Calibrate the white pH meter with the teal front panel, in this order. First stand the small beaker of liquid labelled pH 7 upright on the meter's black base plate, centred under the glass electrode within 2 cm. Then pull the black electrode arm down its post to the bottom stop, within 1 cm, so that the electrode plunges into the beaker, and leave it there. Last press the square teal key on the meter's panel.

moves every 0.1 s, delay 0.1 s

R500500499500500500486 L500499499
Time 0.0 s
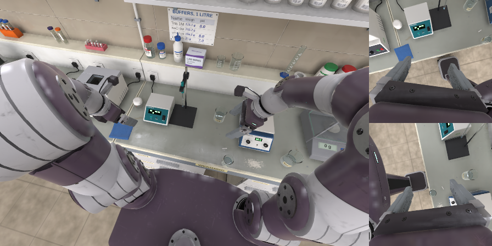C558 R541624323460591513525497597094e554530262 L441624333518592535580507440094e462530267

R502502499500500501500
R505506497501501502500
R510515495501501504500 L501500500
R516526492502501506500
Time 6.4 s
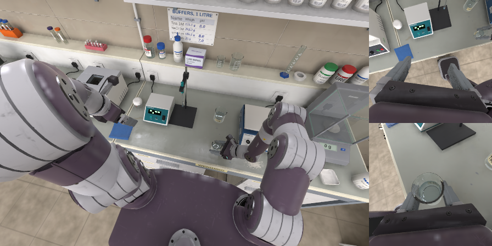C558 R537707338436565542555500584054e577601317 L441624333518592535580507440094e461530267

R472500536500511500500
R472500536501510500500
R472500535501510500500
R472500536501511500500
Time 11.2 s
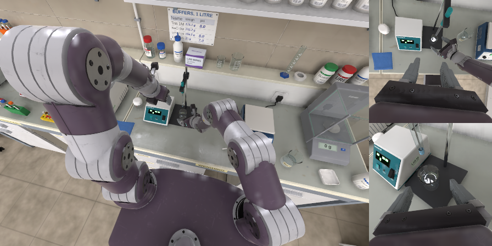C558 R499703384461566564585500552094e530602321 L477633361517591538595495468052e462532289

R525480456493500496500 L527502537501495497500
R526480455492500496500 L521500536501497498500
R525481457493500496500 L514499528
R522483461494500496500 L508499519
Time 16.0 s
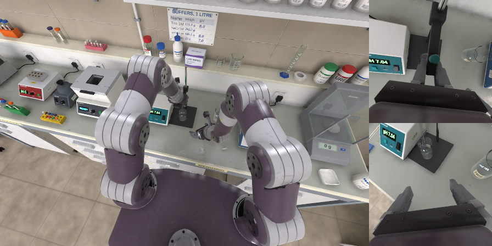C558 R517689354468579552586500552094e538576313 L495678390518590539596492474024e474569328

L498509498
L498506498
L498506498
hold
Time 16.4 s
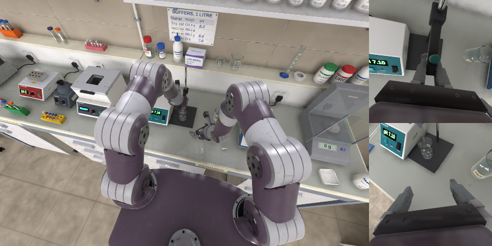C558 R516689354468579553586500552094e538576313 L495681391518590540596492474024e474573329

hold
hold
L498506498499500500520
hold
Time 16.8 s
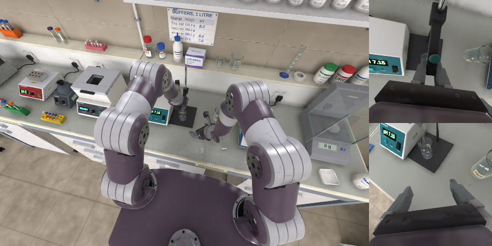C558 R516689354468579553586500552094e538576313 L495681391518590540596492474024e474573328

hold
hold
L500495495
L499491491
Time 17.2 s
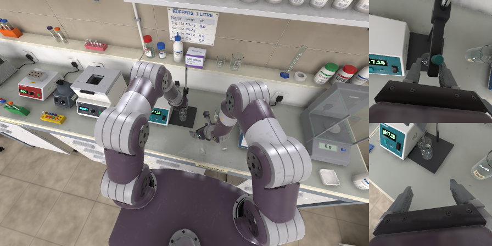C558 R517689354468579552586500552094e538575312 L495683390518590539596491474044e474573327

R500499498 L496485487
L492477483
L486477480
L479482481
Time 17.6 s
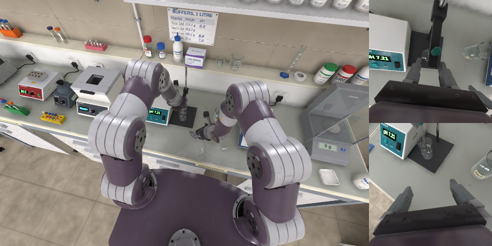C558 R516689354468579552586500552094e538575312 L493677385518590539596492474044e473568323

L470494485501499501500
L462506491502499502500
L455516494503499502500
L452521496503499502500
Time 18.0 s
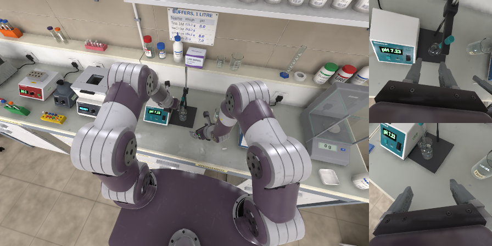C558 R516689354468579552586500552094e538576313 L481674380517589541597493475044e466566315

L450523497503499502500
L450523498503499503500
L451523498503498503500e478523500
Re500500504 L452524498503498503500e478523503
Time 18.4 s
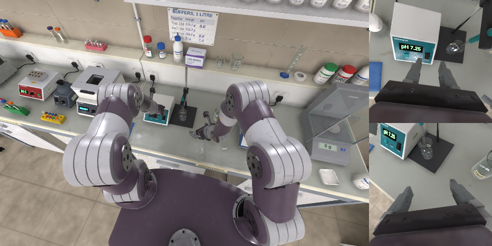C558 R517689354468579552586500552094e538576313 L461683379515588545597496475044e456577310

Re499500505 L458526501e479525506
Re499500504 L468528505502499502500e483527510
Re500500503 L479526507e488524513
Re500500503 L491519506e494518512
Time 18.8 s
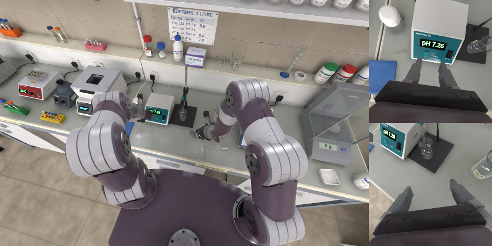C558 R517688354468579552586500552094e538574314 L444694380512587548597499477044e447587313

L498511504e498510509
Re500500502 L501504501e500505504
Le501502501
L501499499
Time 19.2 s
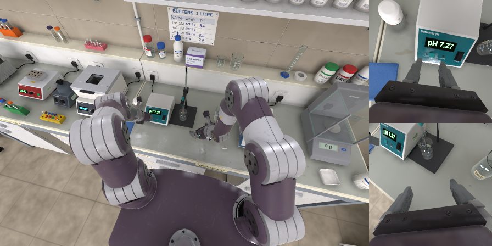C558 R517688354468579552586500552094e538575314 L441700381512587548597500477044e446592316

hold
L501500500501500500460
L502502501501500500460
Re503502495 L503506504500499500460
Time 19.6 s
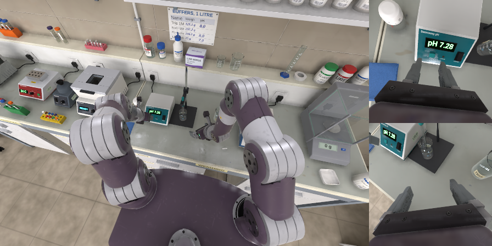C558 R517689354468579552586500552094e538575315 L441700382511587549597500477042e446593316

L504510507500499500489
L505512508
L504512509
L504511508
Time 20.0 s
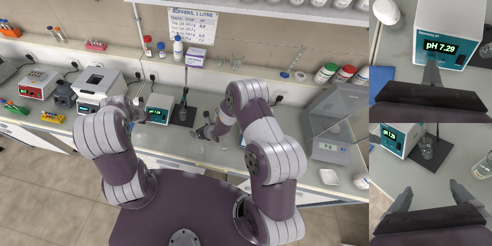C558 R517689354468579553586500552094e538575314 L442704385511587549598500478000e446597319

L503508506
L502506504
L501503503
L501502502
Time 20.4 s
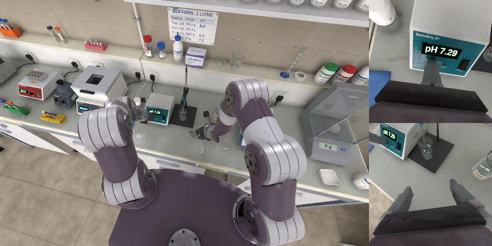C558 R517689354468579552586500552094e538575314 L443709388511587549598500478000e446601321

hold
L501501500
L500498498
L500493495
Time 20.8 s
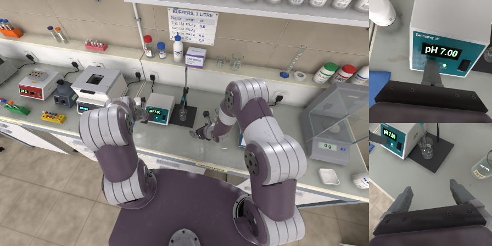C558 R517689354468579553586500552094e538575315 L443709389511586549598500478000e447602322

L499487490
L498485488
L499488490
R501499498 L500493494
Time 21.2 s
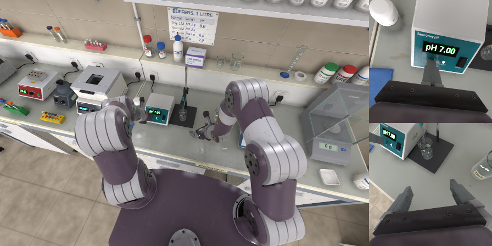C558 R517689354468579552586500552094e538575314 L443705385511586549598500478000e446598318

hold
hold
hold
hold
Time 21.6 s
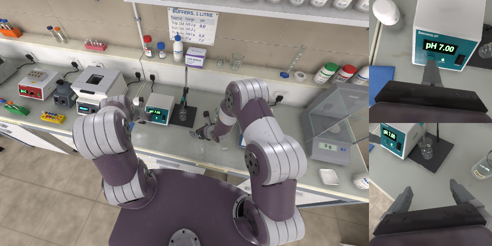C558 R517689354468579552586500552094e538575314 L443704384511587549598500478000e446596318

L500498498
L500498498500500500540
L500495496499500500540
L499490492499500501540
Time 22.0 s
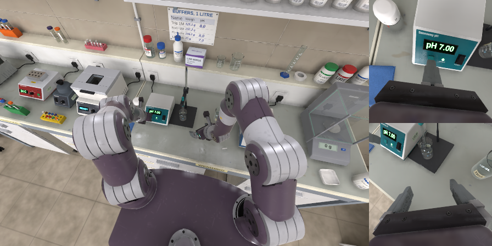C558 R517689354468579552586500552094e538575314 L442703384511587549598500478000e446596318

L498481485498500501540
L497474479496500501540
L495468475495500501525
L495466472495500501500
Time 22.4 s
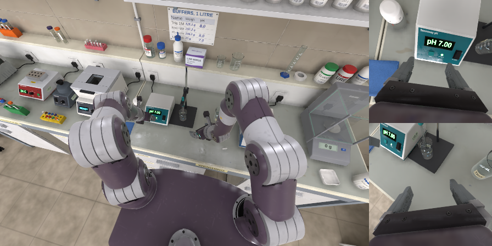C558 R517689354468579552586500552094e538575314 L441697379510588546598500478080e446587315

L495467473495500501500
L496471476495500501500
L498479483496500501500
L499487489
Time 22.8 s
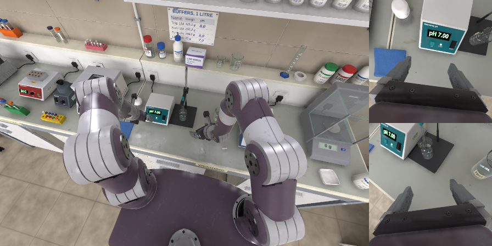C558 R517689354468579552586500552094e538575314 L439683369508591541598500479094e445571311

L500494493498500500500
hold
hold
hold
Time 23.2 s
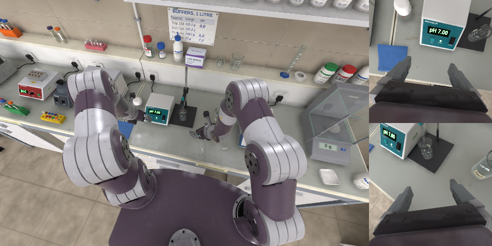C558 R517689354468579552586500552094e538575314 L438680366508592538598500479094e445567310

hold
hold
L501498498
hold
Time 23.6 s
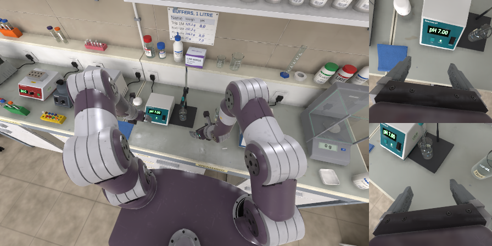C558 R517689354468579552586500552094e538575314 L439680366508592538598500479094e445567311

hold
hold
hold
hold
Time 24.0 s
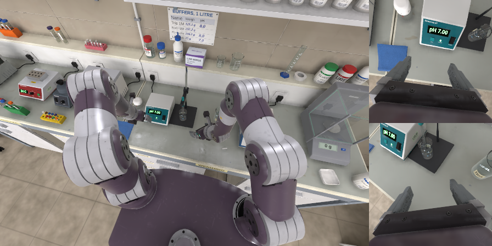C558 R517689354468579552586500552094e538575314 L439680366508592538598500479094e445566310

hold
hold
hold
hold
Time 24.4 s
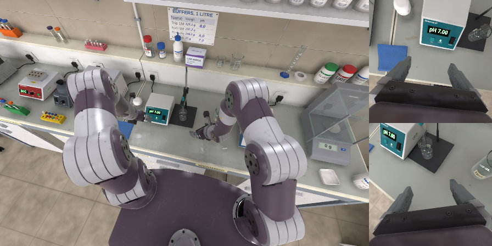C558 R517689354468579552586500552094e538575314 L439680366508592538598500479094e445566310

hold
hold
hold
hold
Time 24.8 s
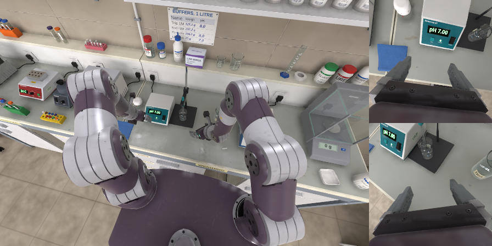C558 R517689354468579552586500552094e538575314 L439680366508592538598500479094e445566310

hold
hold
